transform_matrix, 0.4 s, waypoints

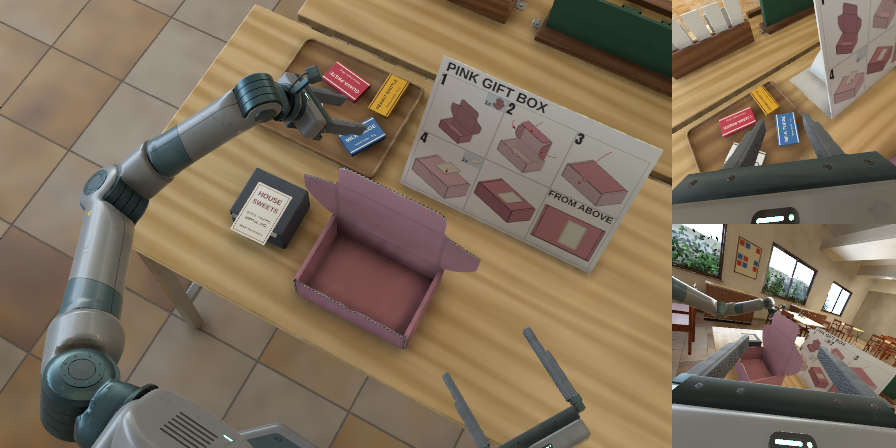R 440 -250 304, 52 85 -7, 85 -51 16, 128. L 790 214 118, 58 -35 -73, -48 -88 4, 69. Base. Camera 90 -230 1486, 33 23 -92, 53 -85 -3
right matrix: -0.099 0.846 0.524 0.440 0.144 -0.509 0.848 -0.250 0.985 0.159 -0.071 0.304; gripper: 0.128
left matrix: 0.658 -0.481 0.579 0.790 -0.328 -0.876 -0.354 0.214 0.677 0.043 -0.734 0.118; gripper: 0.069
base: 0.000 0.000 0.000

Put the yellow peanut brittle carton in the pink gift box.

right matrix: -0.101 0.846 0.524 0.440 0.144 -0.509 0.849 -0.249 0.984 0.161 -0.070 0.305
left matrix: 0.680 -0.459 0.572 0.801 -0.352 -0.889 -0.295 0.203 0.643 -0.001 -0.766 0.094
